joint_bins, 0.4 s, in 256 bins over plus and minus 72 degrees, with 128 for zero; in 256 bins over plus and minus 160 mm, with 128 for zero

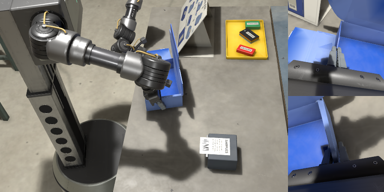R joints 78 22 -126 112 -56 -44 -5, 440 -189 25, 32 -2 -95, 1 -100 3, 17. L joints 60 11 -130 110 18 -96 -68, 436 56 47, 76 1 -64, 2 -100 0, 2. Torso joints 835. Base. Camera 421 -1224 1259, -4 67 -75, 99 -6 -11

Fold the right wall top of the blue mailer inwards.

127 126 127 131 125 117 133 39 128 128 128 128 128 128 128 0 128 128 128 128
